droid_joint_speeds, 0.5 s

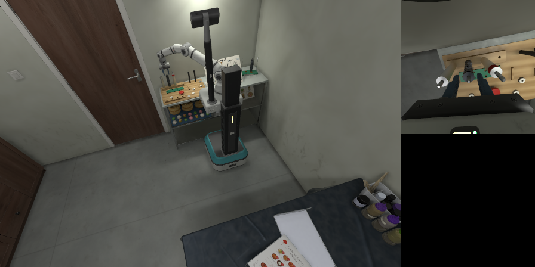R joints -41 60 51 0 68 47, 606 475 996, 0 0 -100, -10 -100 0, 42. Torso joints 589. Base. Camera -1321 483 2014, 66 -10 -74, -26 -96 -11

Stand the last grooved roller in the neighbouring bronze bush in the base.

[0.00, 0.06, 0.07, 0.00, -0.13, 0.00, 0.61, 0.000, 0.000, 0.000, 0.000]
